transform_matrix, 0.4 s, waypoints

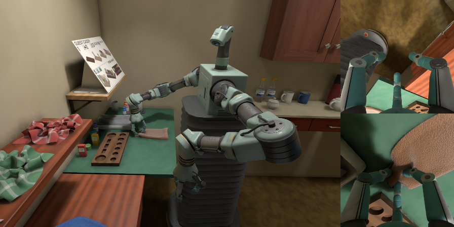R 480 -194 821, -13 1 -99, -45 89 7, 29, tips 0 -24 147, 19 12 146, -19 11 146. L 245 417 904, 0 0 -100, 50 87 0, 60, tips 0 38 146, 33 -19 146, -33 -19 146. Base. Camera 357 965 1511, -7 -90 -43, -100 7 4
right matrix: -0.885 -0.447 -0.133 0.480 -0.453 0.892 0.011 -0.194 0.113 0.070 -0.991 0.821; gripper: 0.029; thumb: 0.000 -0.024 0.147; index: 0.019 0.012 0.146; middle: -0.019 0.011 0.146
left matrix: -0.867 0.498 -0.001 0.245 0.498 0.867 -0.002 0.417 0.000 -0.002 -1.000 0.904; gripper: 0.060; thumb: 0.000 0.038 0.146; index: 0.033 -0.019 0.146; middle: -0.033 -0.019 0.146
base: 0.000 0.000 0.000

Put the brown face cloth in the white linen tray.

right matrix: -0.885 -0.446 -0.135 0.477 -0.452 0.892 0.011 -0.194 0.115 0.071 -0.991 0.818; gripper: 0.053; thumb: 0.000 -0.033 0.147; index: 0.031 0.018 0.147; middle: -0.031 0.018 0.147
left matrix: -0.867 0.497 0.000 0.245 0.497 0.867 -0.002 0.416 -0.001 -0.002 -1.000 0.904
